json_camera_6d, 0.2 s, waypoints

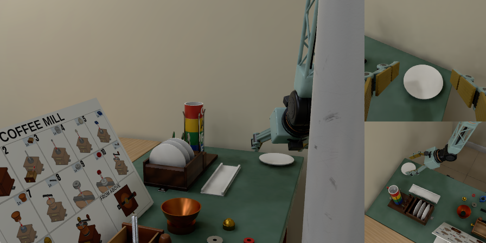R 304 76 1273, 1 32 95, 100 -1 -1, 126. Base. Camera 454, -1 -97 -25
{"arm": {"position": [0.304, 0.076, 1.273], "rotation": [-0.005, -0.947, 0.322, 1.000, -0.007, -0.006], "gripper": 0.126}, "base": [0.000, 0.000, 0.000]}

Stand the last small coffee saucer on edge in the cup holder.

{"arm": {"position": [0.305, 0.101, 1.279], "rotation": [-0.005, -0.946, 0.323, 1.000, -0.007, -0.007], "gripper": 0.126}, "base": [0.000, 0.000, 0.000]}
